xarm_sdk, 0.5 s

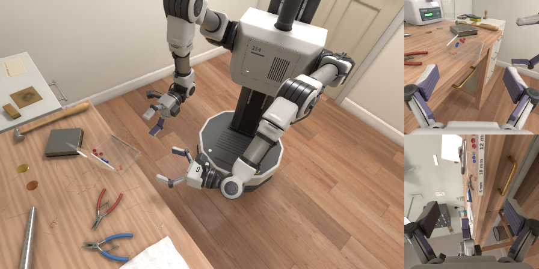R 584 -289 48, 97 -14 -18, -18 2 -98, 96. L 684 -164 54, 7 -100 -7, -100 -7 0, 96. Camera 1018 47 694, -60 -19 -78, -41 91 10
right.set_servo_cartesian([583.5, -289.1, 48.1, -100.4, -0.1, -98.4])
right.set_gripper_position(850)
left.set_servo_cartesian([683.8, -164.4, 53.9, 179.6, -86.0, -85.6])
left.set_gripper_position(850)

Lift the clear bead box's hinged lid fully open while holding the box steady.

right.set_servo_cartesian([583.9, -289.4, 47.6, -100.4, -0.1, -98.4])
left.set_servo_cartesian([686.3, -165.3, 52.5, 179.1, -86.0, -85.4])
